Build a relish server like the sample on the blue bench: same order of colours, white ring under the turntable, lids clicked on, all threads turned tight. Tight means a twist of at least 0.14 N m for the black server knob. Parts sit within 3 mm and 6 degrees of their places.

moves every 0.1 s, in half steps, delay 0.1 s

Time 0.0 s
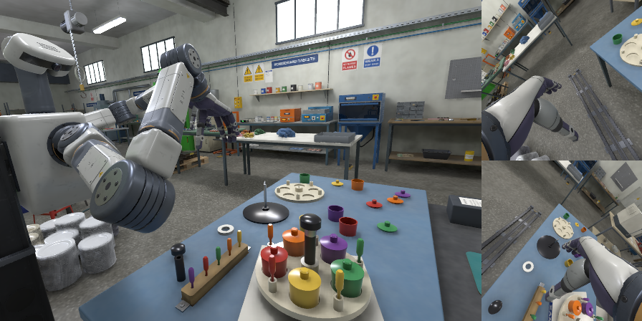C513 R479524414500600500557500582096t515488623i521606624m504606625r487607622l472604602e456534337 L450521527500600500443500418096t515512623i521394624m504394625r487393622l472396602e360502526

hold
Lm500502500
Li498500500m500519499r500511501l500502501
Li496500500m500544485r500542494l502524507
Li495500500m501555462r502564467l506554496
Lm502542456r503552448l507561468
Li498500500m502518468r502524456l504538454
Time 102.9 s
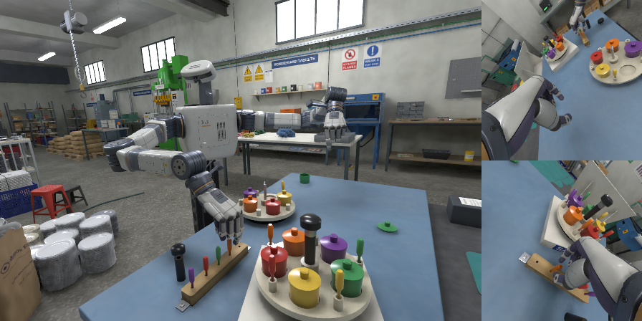C513 R487586387499600500585500448012t515527624i515565626m507543574r490540566l478539559e397536442 L584544475501600499537500593020t515478624i515428625m506457574r490460566l479461560e591527572

Rt500504500i500495500
Rt500504500i501495500
Rt500504500i501494500
Rt500504500i501494500
Rt500504500i500494500
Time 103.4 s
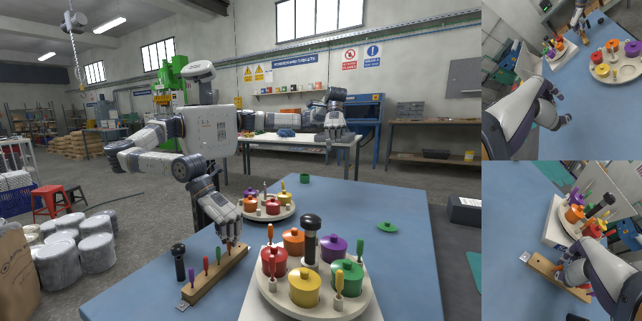C513 R487587387500600500585500448003t515532624i516557626m507543574r490540566l478539559e397537442 L584544475501600499537500593020t515478624i515428625m506457574r490460566l479461560e591527572

Rt500502500i500497499
Rt501506498i501493497m500500499r500500499l501501499
R500498500t501511496i502490495m500500497r500500497l501500497
R500480500t501512496i502489496
R501456501t501512496i502489496m500500497r500500497l501500497
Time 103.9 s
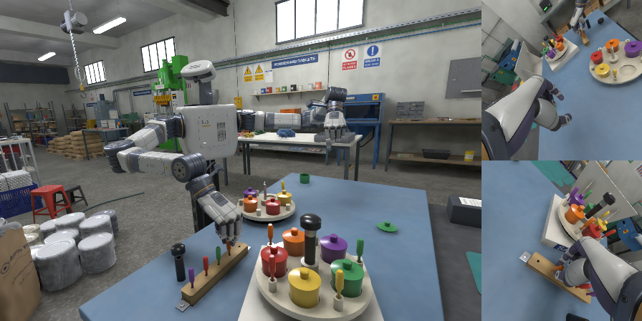C513 R487587387499600500585500448001t515533624i516555625m507544572r490540564l479539558e397537442 L584545475501600499537500593020t515478624i515428625m506457574r490460566l479461560e591527572

R505440514m500500497r500500497l501501497
R514438531m500500497
R527450560500500497500t502511497i502488496m500500497r500500497l500500498
R538466585m500500497r500501497l500500498e493482498
R544478600
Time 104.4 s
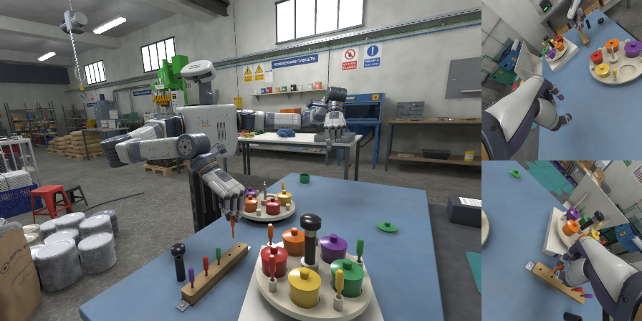C513 R492573396501600500585499448001t515534624i517555626m507544568r490540560l479540554e396532442 L584544475501600499537500593020t515478624i515428625m506457574r490460566l479461560e591527572

R545482601500500500500m500500497r500501498l500501498
R548484604
R547484603499500499500m500501497r500501498
R547486600
R544492594l500501499e538494496
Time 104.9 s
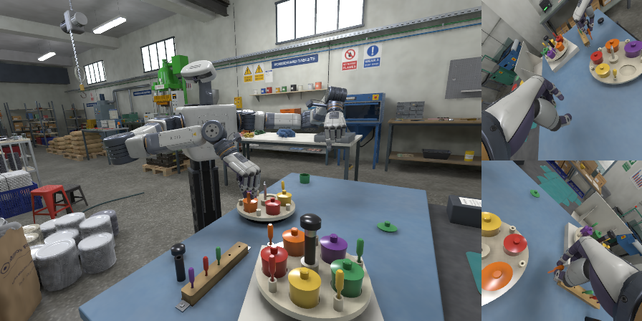C513 R504568423502600498585498447001t515534624i517555626m507544564r490542557l479541552e399530441 L584544475500600499537500593020t515478624i515428625m506457574r490460566l479461560e591527572

R533506571
R519518543
R510522521
R503514506
R500508500
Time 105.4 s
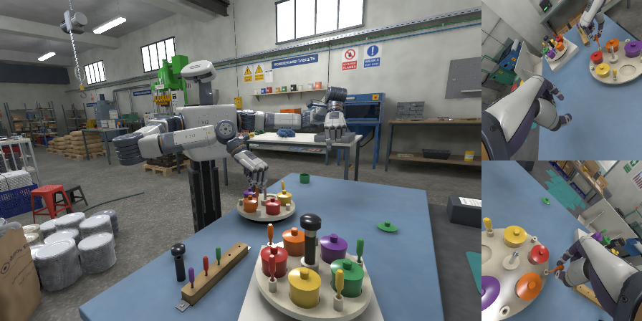C513 R510571437502600498585498447001t515534624i517555626m507545563r490542556l478541551e406531441 L584544475501600499537500593020t515478624i515428625m506457574r490460566l479461560e591527572

hold
R500500500
hold
R500500500
R501504501499500499500t503512497i501489496r499501500
R503508500499500496500
R503512500
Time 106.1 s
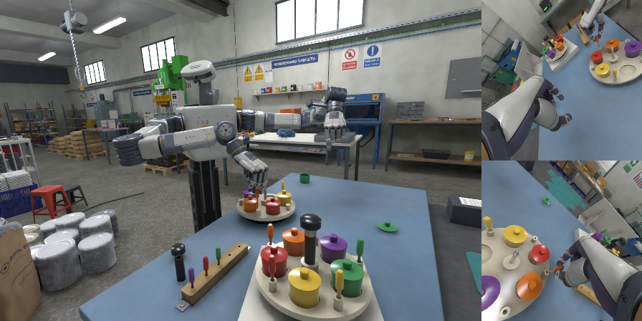C513 R510572437502600498585497448001t515534624i517555626m507545563r490542556l478541551e406532441 L584544475501600499537500593020t515478624i515428625m506457574r490460566l479461560e591527572

R500510500
R500510500
R500510500
R500512500
R500512500
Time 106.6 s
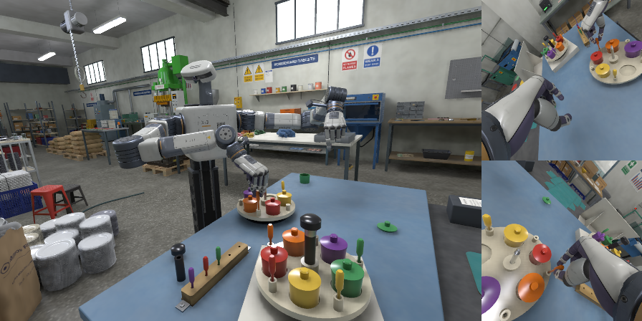C513 R511574437504600498585496448001t515534624i516555626m507545563r490543556l478542551e405534441 L584544475501600499537500593020t515478624i515428625m506457574r490460566l479461560e591527572

R500510500
R500510500
R500510500
R500510500
R500510500
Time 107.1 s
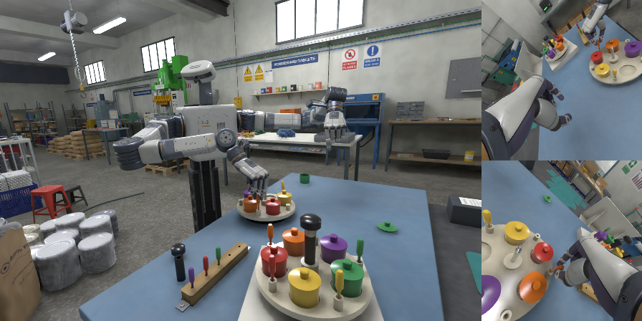C513 R511577437504600498585496448001t515534624i516555626m507545563r490543556l478542551e405535441 L584544475501600499537500593020t515478624i515428625m506457574r490460566l479461560e591527572

R500510500
hold
R500502500
hold
hold
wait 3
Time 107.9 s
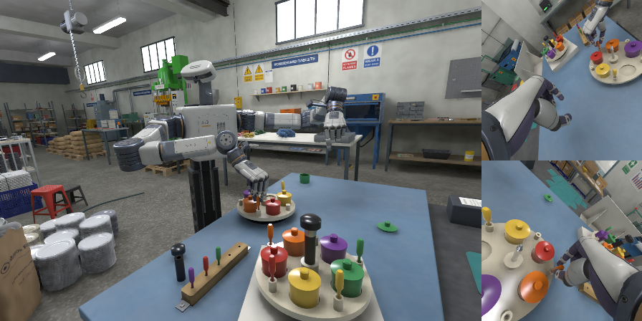C513 R511579437504600498585496448001t515534624i516555626m507545563r490543556l478542551e405536442 L584544475501600499537500593020t515478624i515428625m506457574r490460566l479461560e591527572

R500500500t501508498i501493498
Rt500502500i500498500
Rt500498500i500501500
R500500500t500496500i499503500
Rt500493500i499508499m500500501r500500501l500500501
Rt500486500i499517499m500499505r500499502l500499503
